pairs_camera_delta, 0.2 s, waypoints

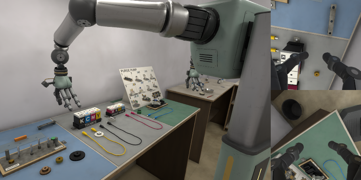R 430 -19 1265, -8 96 27, 34 28 -90, 50, tips 0 -35 145, 23 103 129, 0 33 147, -23 101 131. L -367 67 822, -7 96 28, -83 -21 52, 28, tips 0 23 144, 23 -96 135, 0 -22 146, -23 -100 131. Base. Camera 427, 7 -96 -26

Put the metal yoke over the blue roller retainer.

R: position x=+0 y=+0 z=+0 grip=+1 thumb thumb_x=+0 thumb_y=+0 thumb_z=+0 index index_x=+0 index_y=+0 index_z=+0 middle middle_x=+0 middle_y=+0 middle_z=+0 ring ring_x=+0 ring_y=+2 ring_z=-2 | L: position x=-30 y=+1 z=-11 rotation rx=-0.3 ry=-1.1 rz=+0.2 thumb thumb_x=+0 thumb_y=+0 thumb_z=+0 index index_x=+0 index_y=-4 index_z=-4 middle middle_x=+0 middle_y=+0 middle_z=+0 ring ring_x=+0 ring_y=-2 ring_z=-2 | base forward=+0 left=+0 turn_left=+0.0
